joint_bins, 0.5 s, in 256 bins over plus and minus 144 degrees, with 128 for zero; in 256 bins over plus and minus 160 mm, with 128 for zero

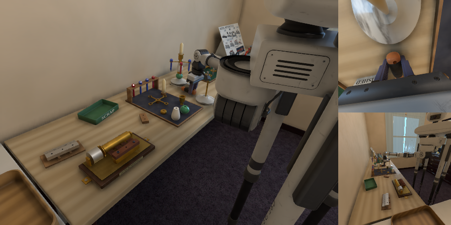R joints 104 76 -80 67 76 -86 162, 472 -615 820, 13 -5 -99, 37 93 0, 33. Torso joints 627. Base. Camera 277 458 1348, 25 -81 -54, -95 -32 5

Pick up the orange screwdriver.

121 137 126 122 130 115 106 3 130 128 128 128
